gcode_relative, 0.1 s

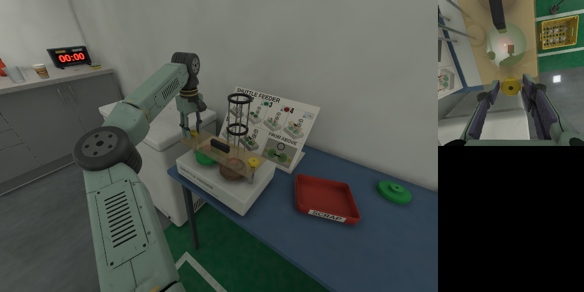R 838 -116 145, 0 0 -100, -40 92 0, 44. Base. Camera 239 -27 513, 76 -25 -59, -31 -95 0

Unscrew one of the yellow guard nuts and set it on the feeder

G91 G1 X0.2 Y0.2 Z-0.4 A0.0 B0.0 C1.1 S24.4
